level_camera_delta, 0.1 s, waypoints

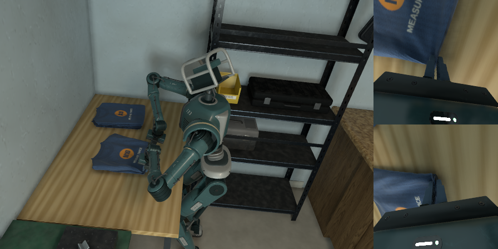R -104 1194 1532, -21 93 31, 97 24 -5, 6. L -124 1197 1302, -23 93 30, 97 25 -4, 7. Base. Camera 2025, 5 55 83, 100 -9 0

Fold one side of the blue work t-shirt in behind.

R501502501500500500498 L501502500500500499501 B500500500
